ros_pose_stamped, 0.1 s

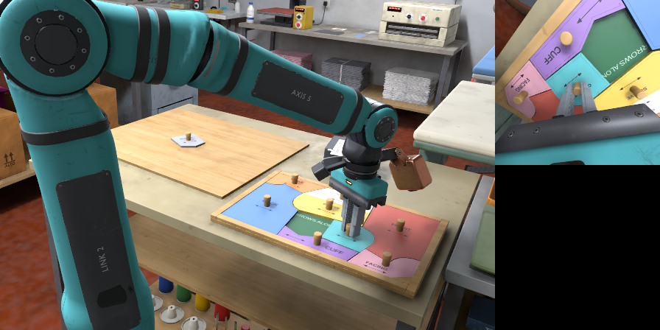R 401 -287 834, -1 0 -100, 64 77 0, 14. Camera -429 -352 1322, 86 30 -41, 35 -94 5
pose: {position: {x: 0.4013, y: -0.2869, z: 0.8343}, orientation: {x: -0.338, y: -0.941, z: 0.001, w: 0.002}}
gripper: {position: 0.0144}

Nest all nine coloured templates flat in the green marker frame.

pose: {position: {x: 0.4014, y: -0.2877, z: 0.8330}, orientation: {x: -0.339, y: -0.941, z: 0.002, w: 0.002}}
gripper: {position: 0.0001}
